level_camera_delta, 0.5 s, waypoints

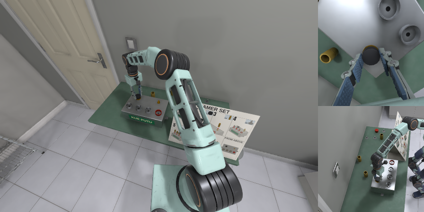R -165 567 593, 0 100 0, -71 0 -70, 40. Camera 704, 0 76 65, 100 0 0

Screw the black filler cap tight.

R500499501501619499490
